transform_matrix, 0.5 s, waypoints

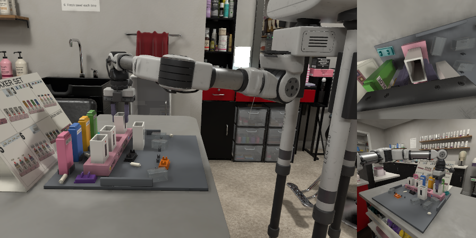R 780 -162 94, 0 0 -100, -100 5 0, 36. Base. Camera 589 871 379, -3 -96 -26, -100 3 2
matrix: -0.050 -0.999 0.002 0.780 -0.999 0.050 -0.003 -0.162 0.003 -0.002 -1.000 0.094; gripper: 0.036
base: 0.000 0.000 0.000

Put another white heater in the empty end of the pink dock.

matrix: -0.049 -0.999 -0.005 0.780 -0.999 0.049 -0.007 -0.162 0.007 0.005 -1.000 0.092; gripper: 0.051
base: 0.000 0.000 0.001
